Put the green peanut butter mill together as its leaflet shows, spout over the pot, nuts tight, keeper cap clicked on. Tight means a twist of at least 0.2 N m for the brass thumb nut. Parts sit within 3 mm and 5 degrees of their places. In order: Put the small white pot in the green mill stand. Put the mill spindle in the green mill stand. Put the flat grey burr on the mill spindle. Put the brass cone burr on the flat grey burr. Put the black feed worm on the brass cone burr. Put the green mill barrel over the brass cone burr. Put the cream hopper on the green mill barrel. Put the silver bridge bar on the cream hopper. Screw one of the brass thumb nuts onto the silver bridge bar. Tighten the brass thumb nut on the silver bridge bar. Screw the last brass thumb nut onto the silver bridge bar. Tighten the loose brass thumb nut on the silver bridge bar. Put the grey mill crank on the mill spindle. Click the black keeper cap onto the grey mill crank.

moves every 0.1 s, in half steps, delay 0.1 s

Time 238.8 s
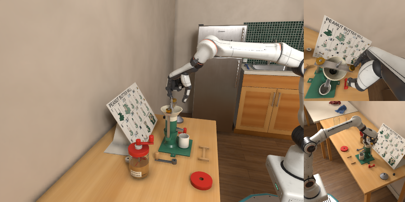C520 R533581480500600500420500560030t521533676i521606677m509563602r486558587l469556578e663535444

R526498490i500492500m500500502r500500503l500500504
R521498481i501491500r500499502
R515498475i502490499
R510498472i502490499r500499502l501499501
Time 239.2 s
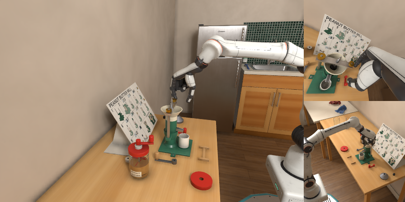C520 R538581479500600501420500560030t521532676i520606678m509562605r486559592l469556583e668533443

R503498473
R493500471i502496500r500499501
R487500477i501499501
R484500485i500503501
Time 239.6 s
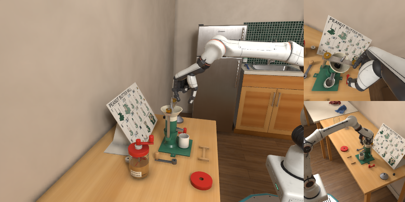C520 R538581473500600500420500560025t521532676i522596677m509562605r486557593l470555584e669533442

R481498491i499504501
R480498499i499505500
R479500506i499506501
R478498515i499508501
